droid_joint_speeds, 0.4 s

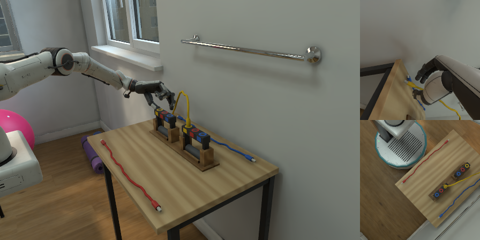R joints -32 78 42 127 -82 -88, 841 202 65, 12 -72 -68, 94 -13 31, 32, tips 21 40 177, 34 93 178, 9 93 178, -14 57 94, -30 55 85. Torso joints 477. Base. Camera 113 -888 550, 55 74 -39, 79 -61 -4

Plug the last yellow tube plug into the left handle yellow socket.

[0.04, 0.31, -0.32, -0.17, -0.06, -0.13, 0.89, 0.000, 0.010, 0.000, 0.000, -0.015, 0.000, 0.000, -0.012, 0.000, 0.000, 0.000, 0.000, 0.000, 0.000, 0.000, 0.001, 0.000, 0.000, 0.000]
